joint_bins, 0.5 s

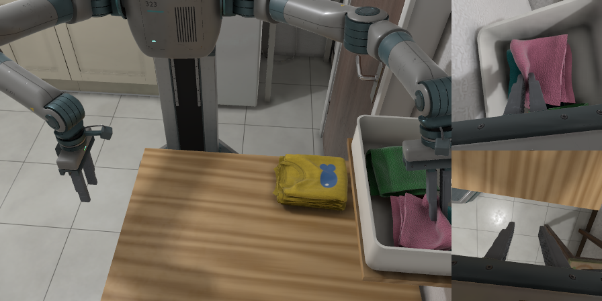R joints 106 35 -111 99 97 -75 -25, 642 -190 217, 7 0 -100, 100 -7 7, 51. L joints 106 45 -97 39 86 -77 -12, 820 626 375, 39 17 -90, -7 -97 -22, 9. Torso joints 725. Base. Camera 1388 198 1184, -68 -2 -74, -2 100 -1

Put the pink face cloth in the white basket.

128 128 128 128 128 128 128 101 128 127 126 128 124 129 128 65 128 128 128 128
